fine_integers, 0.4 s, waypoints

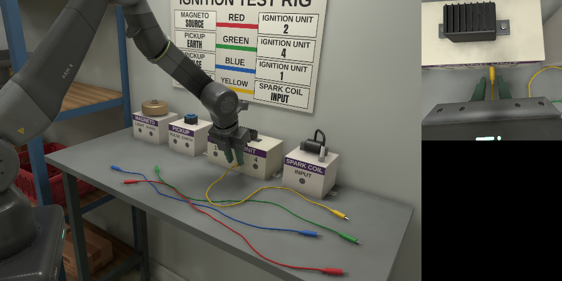R 647 231 60, 32 26 -91, 64 -77 1, 24. Camera 312 -665 496, 26 89 -37, 96 -27 2
64731,23111,6040,-27681,-10040,-5942,2427

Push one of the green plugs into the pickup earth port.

57850,23172,8142,-25857,-13204,-5454,2428
